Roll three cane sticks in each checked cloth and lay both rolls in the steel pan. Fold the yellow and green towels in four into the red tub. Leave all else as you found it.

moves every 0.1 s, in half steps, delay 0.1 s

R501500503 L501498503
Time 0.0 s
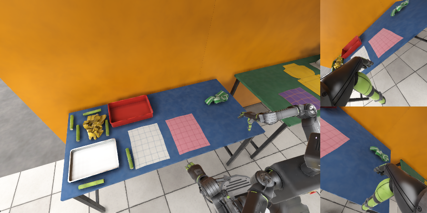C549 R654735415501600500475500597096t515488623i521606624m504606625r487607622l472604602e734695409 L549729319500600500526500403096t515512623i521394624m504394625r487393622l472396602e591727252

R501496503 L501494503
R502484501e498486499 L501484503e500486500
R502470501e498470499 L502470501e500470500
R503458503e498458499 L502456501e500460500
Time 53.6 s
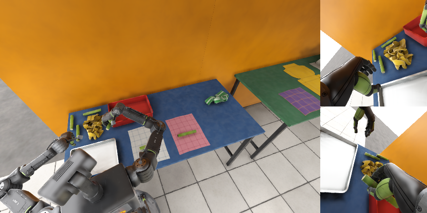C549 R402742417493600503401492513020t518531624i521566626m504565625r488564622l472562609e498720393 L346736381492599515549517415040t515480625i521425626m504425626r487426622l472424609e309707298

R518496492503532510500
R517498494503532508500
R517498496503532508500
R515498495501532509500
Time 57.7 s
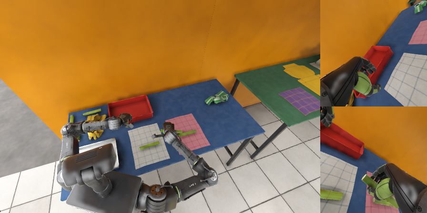C549 R509742402499597525496475597020t518531624i521566626m504565625r488564622l472562609e563724316 L438736419504599517479517404040t515480625i521425626m504425626r487426622l472424609e355707382

hold
hold
hold
hold
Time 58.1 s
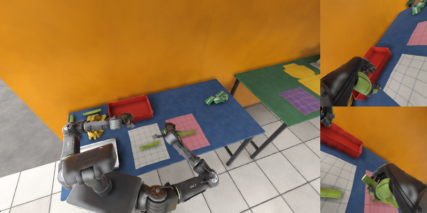C549 R510742402499597525497475597020t518531624i521566626m504565625r488564622l472562609e563724314 L440736419504599517478517404040t515480625i521425626m504425626r487426622l472424609e357707384

hold
L480498503500498500500t500498500i500502500m500501500r500501500l500501500
L457498507500496500500m500502500
L433498512500492500500
L416498517500490500500
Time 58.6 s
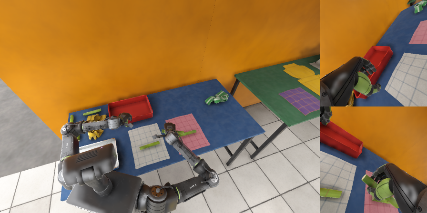C549 R510742402499597525497475597020t518531624i521566626m504565625r488564622l472562609e563724314 L434736421504599517480517403037t515479625i521427626m504427626r487426622l472425609e350707380

L408498520500490500500
L410498523500490500500
L411498525500490500500e442490456
L412498528500488500500e445488455
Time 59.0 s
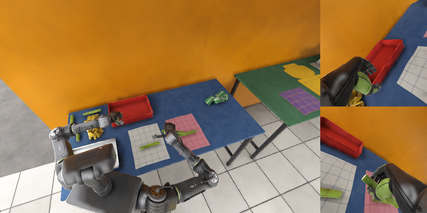C549 R510742402499597525497475597020t518531624i521566626m504565625r488564622l472562609e563724314 L414736425502599517488517402036t515479625i521427626m504427626r487426622l472425609e336707371

L412498528500488500500
L413500530500488500500
L414500533500488500500
L416498534502488501500
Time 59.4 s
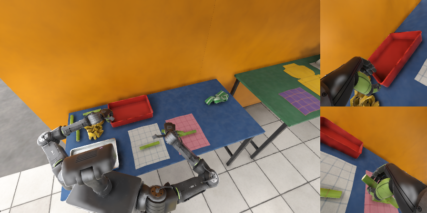C549 R510742402499597525496475597020t518531624i521566626m504565625r488564622l472562609e563724314 L397736431501599517496517402036t515479625i521427626m504427626r487426622l472425609e328706364

L415498536502486501500
L416500540500486500500
L419500543500486500500
L422500545502486501500
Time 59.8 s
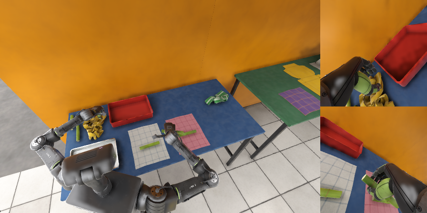C549 R510742402499597525497475597020t518531624i521566626m504565625r488564622l472562609e563724314 L378736440500599517505517402036t515479625i521427626m504427626r487426622l472425609e323705357

L424498547501486503500e497494497
L424498552499486502500e504496506
L429498556502484501500e512498518
L432502559502484501500
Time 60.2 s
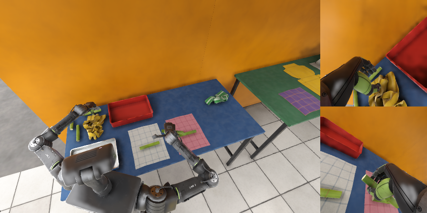C549 R510742402499597525497475597020t518531624i521566626m504565625r488564622l472562609e563724314 L359737452497599516517517403036t515479625i521427626m504427626r487426622l472425609e323705357

L437508561502484501500
L444520562502486501500
L453538559502488501500
L462552554502488501500
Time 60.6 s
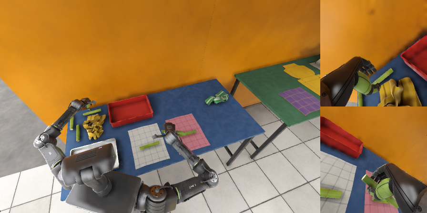C549 R510742402499597525497475597020t518531624i521566626m504565625r488564622l472562609e563724314 L346739464496599516527517405036t515479625i521427626m504427626r487426622l472425609e327706362

L469554546502490501500
L479546537502492501500
L485536527
L491524518501496503500
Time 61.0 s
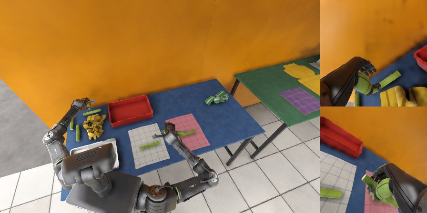C549 R510742402499597525497475597020t518531624i521566626m504565625r488564622l472562609e563724314 L339752475495599516534517408036t515479625i521427626m504427626r487426622l472425609e335711370

L496510509
hold
hold
hold
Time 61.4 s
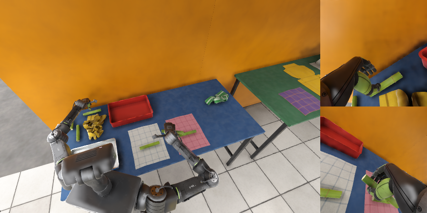C549 R510742402499597525496475597020t518531624i521566626m504565625r488564622l472562609e563724314 L337755477493598516535518408036t515479625i521427626m504427626r487426622l472425609e337711371

hold
hold
L503496497
L505496498
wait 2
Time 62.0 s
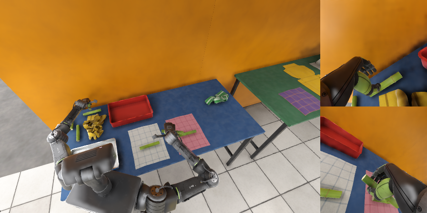C549 R510742402499597525497475597020t518531624i521566626m504565625r488564622l472562609e563724314 L338755477493598516535518408036t515479625i521427626m504427626r487426622l472425609e337711371

hold
L498514499496500499500i500501500m500501500r500501500l500501500
L496530500493500495500
L494538500493498497500
L494538500494498498500r500501500
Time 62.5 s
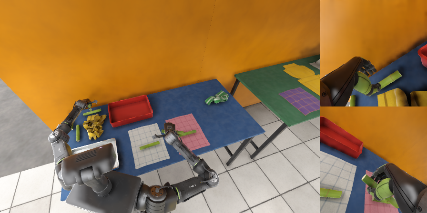C549 R510742402499597525497475597020t518531624i521566626m504565625r488564622l472562609e563724314 L337758478495599514535515408036t515479625i521428626m504428626r487427622l472425609e339712372

L493538502494498498500
L495536502494500498500
L498520499496500499500
hold
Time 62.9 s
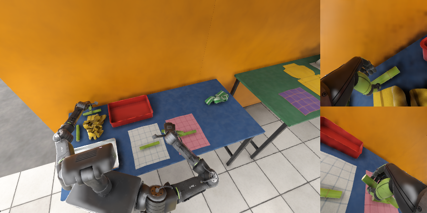C549 R510742402499597525496475597020t518531624i521566626m504565625r488564622l472562609e563724314 L336768478497600508537509407035t515479625i521428626m504428626r488428622l472426609e344716375

Rt501532486i498480493m501491496r501496499
hold
L501498498
L501498498
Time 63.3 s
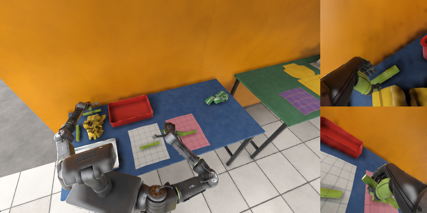C549 R510742402499597525496475597020t518531624i519566625m504565625r488563622l472562609e563724314 L336768478497600508537509407035t515479625i521428626m504428626r488428622l472426609e344716375

L501500498
L501504496
L501506496
L501506498
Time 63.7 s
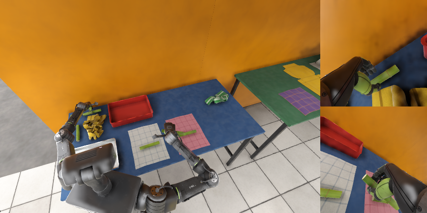C549 R510742402499597525497475597020t518531624i519566625m504565625r488563622l472562609e563724314 L336769478497600508537509407035t515479625i521428626m504428626r488428622l472426609e344716375

L501508498
L503508499
L501508498
L501508496
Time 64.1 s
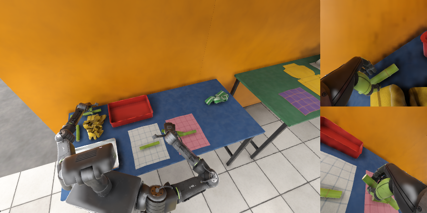C549 R510742402499597525497475597020t518531624i519566625m504565625r488563622l472562609e563724314 L336771478497600508537509407035t515479625i521428626m504428626r488428622l472426609e345717376

L501508496
L501508498
L501504498
hold
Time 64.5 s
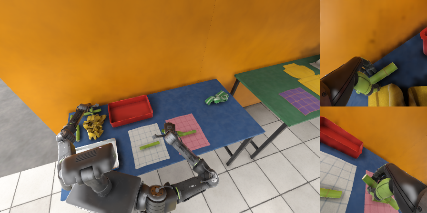C549 R510742402499597525496475597020t518531624i519566625m504565625r488563622l472562609e563724314 L336774478497600508537509407035t515479625i521428626m504428626r488428622l472426609e345718376

hold
hold
Rt500531487i501480494r500497499
Lt500493500i500508500m500506500r500506500l500506500
Lt500487500i500513500m500512500r500512500l500512500
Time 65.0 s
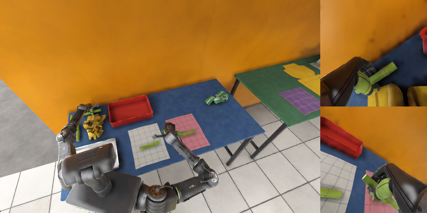C549 R510742402499597525496475597020t518531624i519566626m504565625r488563622l472562609e563724314 L336774478497600508537509407035t515478625i521428626m504428626r488428622l472426609e345718376

Lt500490500i500510500m500510500r500509500l500510500
Lt500494498i499503498m500500499r500505500
Lt501485495i499506497m500500498r500503499
Lt502476491i499510495m500502497r500504499
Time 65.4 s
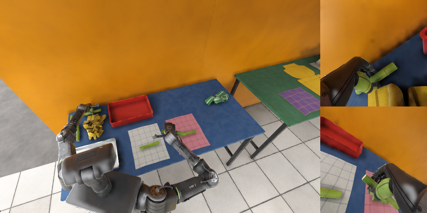C549 R510742402499597525497475597020t518531624i520566626m504565625r488563622l472562609e563724314 L336774478497600508537509407024t515474625i521435626m504435626r487436622l472436609e345718376

L501498498m500505498
Lt501478493i500515496m500507498l500502500
Lr501505498
Lt500479493
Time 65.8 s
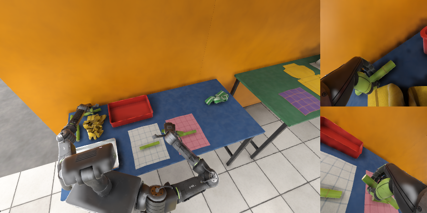C549 R510742402499597525497475597020t518531624i520566626m504565625r488563622l472562609e563724314 L336774478497600508537509407021t517471624i521435626m504435625r487437622l472438609e346718376

Li499515495
hold
hold
L501496496
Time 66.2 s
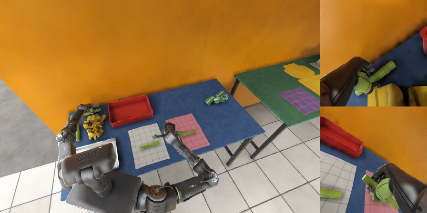C549 R510742402499597525496475597020t518531624i520566626m504565625r488563622l472562609e563724314 L336774478497600508537509407021t516472624i521435626m504436625r487438621l472438609e346718376

hold
Lt499478493i500513496m500504499r500503499
hold
L501494498
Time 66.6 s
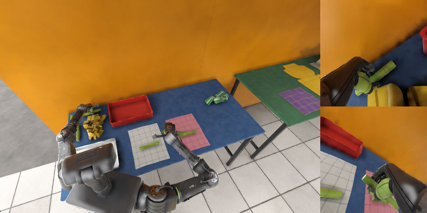C549 R510742402499597525497475597020t518531624i520566626m504565625r488563622l472562609e563724314 L336774478497600508537509407021t516472624i521435626m504436625r487438621l472438609e345718376

L501486498
L501476496e493484502
L502464494
L502454494
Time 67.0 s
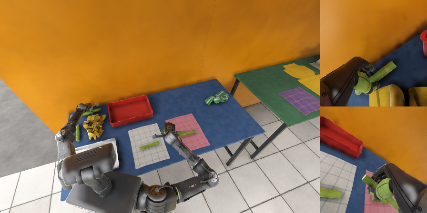C549 R510742402499597525497475597020t518531624i520566626m504565625r488563622l472562609e563724314 L335771478497600508537509407021t516472624i521435626m504436625r487437621l472438609e344717376

L501450496
L500450496
L501456496t498478493
Rt499532486i500480493m500492497r500497499 L501462496
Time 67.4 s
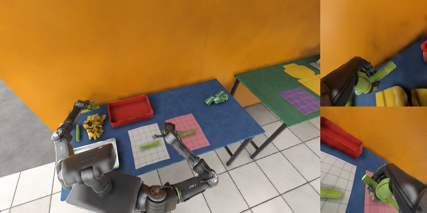C549 R510742402499597525496475597020t518531624i520566626m504565625r488563622l472562609e563724314 L336762478497600508537509407021t516472624i521436626m504436625r487437621l472438609e342713375

L501472496
L501480496
L501486496
hold
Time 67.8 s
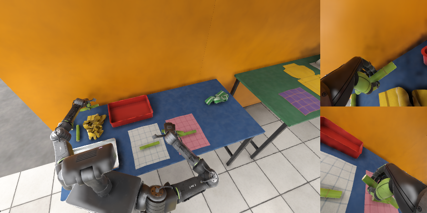C549 R510742402499597525496475597020t517531624i520566626m504565625r488564622l472562609e563724314 L336757477497600508537509407021t515472624i521436626m504436625r487437622l472438609e341710374

hold
hold
L511482489502502501500
L519466478506506502500
L527448463509510504500
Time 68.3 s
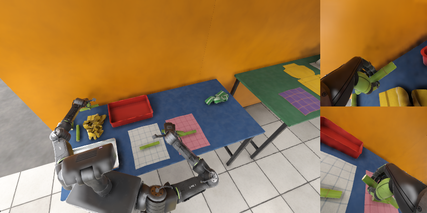C549 R510742402499597525496475597020t517531624i520566626m504565625r488564622l472562609e563724314 L337755477497600509536509407021t515472624i521436626m504436625r487437622l472438609e340710373

L538440452514514503500
L551450447514516503500
L563468443512518502500
L569484443510518502500
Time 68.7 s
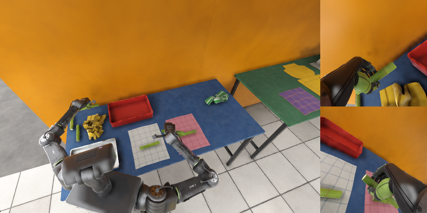C549 R510742402499597525496475597020t517531624i520566626m504565625r488564622l472562609e563724314 L346744467495598520525520405021t515472624i521436626m504436625r487437622l472438609e327708362

L573492445508518501500e477496472
L575496445507518498500e483494478
L576496448505516498500e489496485
L577496451504516500500
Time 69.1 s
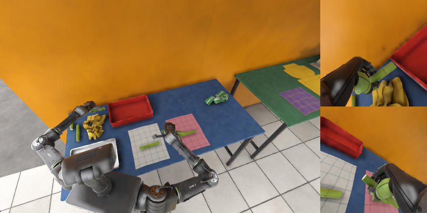C549 R510742402499597525496475597020t517531624i520566626m504565625r488564622l472562609e563724314 L360742457497596526514526405021t515472624i521436626m504436625r487437622l472438609e323707357

L578496453506516500500
L579496456507514498500
L581496458507514498500
L580496460506514500500
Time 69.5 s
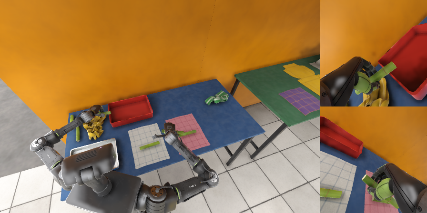C549 R510742402499597525497475597020t517531624i520566626m504565625r488564622l472562609e563724314 L379742447501595532502532405021t515472624i521436626m504436625r487437622l472438609e323709357

L582496461504514500500
L583496464504514500500e520508525
L584498466506512500500e526506532
L581496467506512500500
